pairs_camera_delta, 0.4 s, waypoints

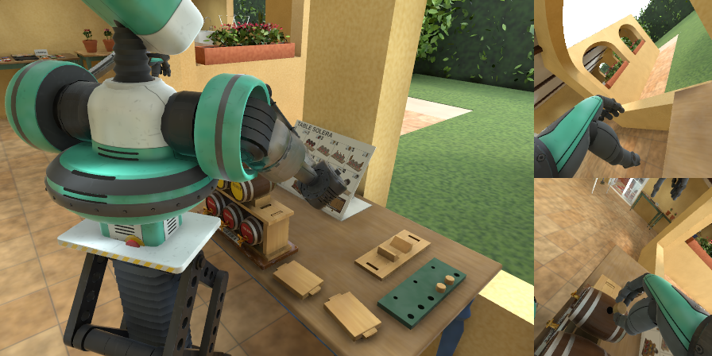R -105 -96 1127, 0 90 44, -63 -35 69, 16, tips 15 31 124, 24 61 126, 6 63 125, -10 43 56, -22 42 51. L -393 -364 1290, -3 61 79, -22 77 -60, 81, tips 15 1 125, 21 -95 126, 4 -95 126, -13 -95 122, -27 -95 107. Base. Camera 712, 2 -90 -44

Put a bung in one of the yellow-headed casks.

R: position x=-1 y=+2 z=-1 rotation rx=-0.2 ry=+0.7 rz=+0.2 grip=-14 thumb thumb_x=+1 thumb_y=+10 thumb_z=-2 index index_x=-1 index_y=-6 index_z=-2 middle middle_x=+1 middle_y=-5 middle_z=-2 ring ring_x=+0 ring_y=-1 ring_z=+0 little little_x=+0 little_y=+0 little_z=+0 | L: position x=+0 y=+0 z=+0 rotation rx=-0.1 ry=+0.0 rz=-0.2 grip=+1 thumb thumb_x=+0 thumb_y=+0 thumb_z=+0 ring ring_x=+0 ring_y=+0 ring_z=+0 little little_x=+0 little_y=+0 little_z=+0 | base forward=+0 left=+0 turn_left=+0.1
